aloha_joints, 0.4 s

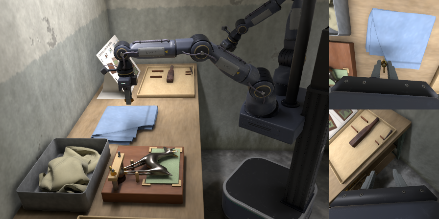R joints -64 16 -47 121 -26 24 43, 452 -108 156, 52 10 -85, -5 -99 -15, 50. L joints 36 42 -12 32 -6 92 -10, 462 635 169, -1 -1 -100, 59 -81 0, 17. Torso joints 443. Base. Camera -395 1356 731, 59 -65 -49, -76 -65 -5
[0.636, 0.737, -0.217, 0.563, -0.099, 1.612, -0.168, 0.16, -1.121, 0.284, -0.813, 2.109, -0.450, 0.422, 0.742, 0.46, 0.443, 0.000, 0.000, 0.000]

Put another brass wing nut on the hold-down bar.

[0.636, 0.739, -0.217, 0.560, -0.099, 1.614, -0.168, 0.00, -1.119, 0.286, -0.812, 2.108, -0.449, 0.422, 0.742, 0.46, 0.443, -0.072, 0.098, 0.000]
